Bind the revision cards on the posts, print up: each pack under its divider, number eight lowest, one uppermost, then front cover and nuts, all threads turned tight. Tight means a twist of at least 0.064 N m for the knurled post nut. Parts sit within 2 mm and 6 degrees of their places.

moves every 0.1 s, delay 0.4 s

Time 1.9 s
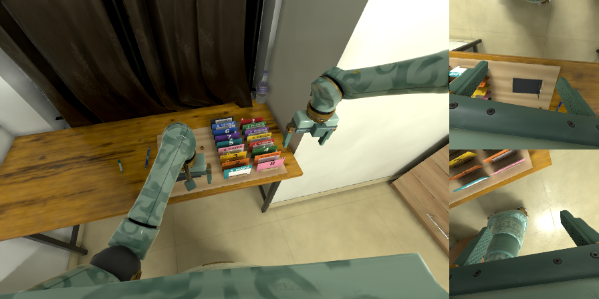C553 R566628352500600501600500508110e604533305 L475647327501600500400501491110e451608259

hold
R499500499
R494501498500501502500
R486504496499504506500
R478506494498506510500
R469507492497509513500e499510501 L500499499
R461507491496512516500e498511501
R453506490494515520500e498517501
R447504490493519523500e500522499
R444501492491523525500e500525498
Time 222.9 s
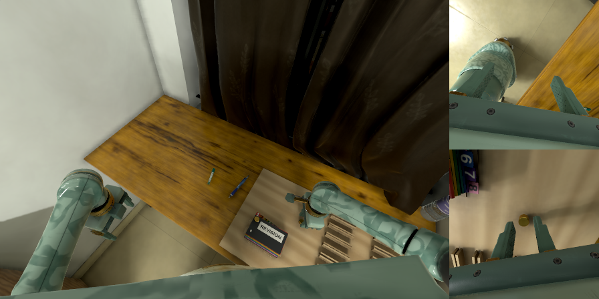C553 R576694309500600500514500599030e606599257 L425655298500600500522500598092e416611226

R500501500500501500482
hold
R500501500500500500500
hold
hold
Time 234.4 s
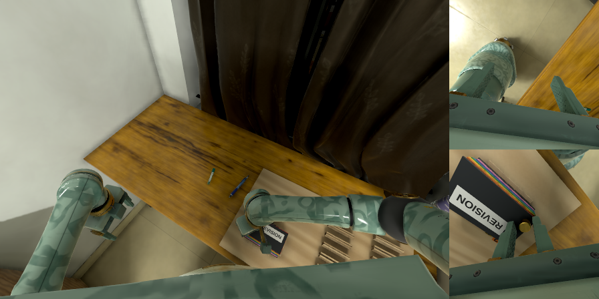C553 R526680298500600501418500442027e590595283 L425655298500600500522500598092e416611226

hold
hold
R500499499500500500485
hold
hold
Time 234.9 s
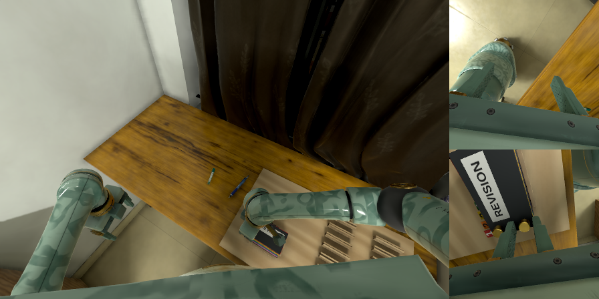C553 R526680298500600500441500420027e590594285 L425655298500600500522500598092e416611226

hold
R500500500500507500500
R500500500500518500500
R500500500500532500500
R500500500500545500500
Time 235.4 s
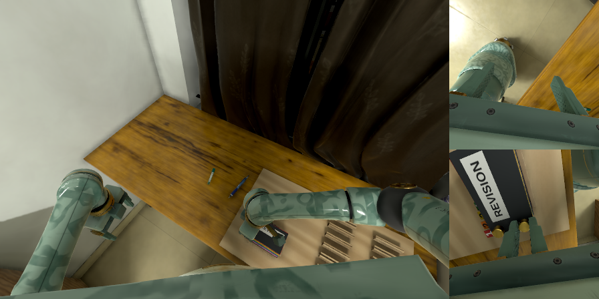C553 R526680298500600500441500420017e590594285 L425655298500600500522500598092e416611226

R500500500500554500500
R500500500500557500500
R500500500500557499500
R500500500500557499500
R500500500500557500500e498512481
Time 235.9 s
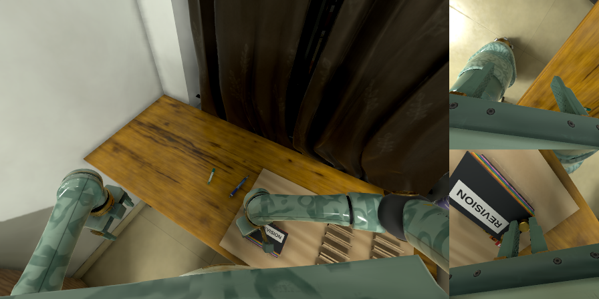C553 R525680298500600500404500473017e590597281 L425655298500600500522500598092e416611227

R501500500500557500500
R501500500500557500500
R501500500500556500500
R500500500500557499500
R501500499500557499500
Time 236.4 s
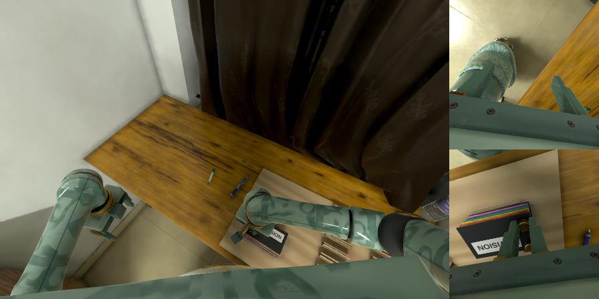C553 R525680298500600500429500571017e589603272 L425655298500600500522500598092e416611226

R501500499500557500500
R500501499500557500500
R500501500500557500500
R500501500500557501500
R500501500500556501500
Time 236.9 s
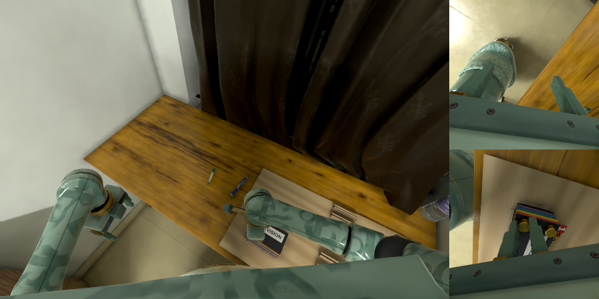C553 R525680298500600500527500596017e586608262 L425655298500600500522500598092e416611226

R500501499500556500500
R500501499500557500500
R500501499500557500500
R500501500500557500500
R500501500500557501500e473503479
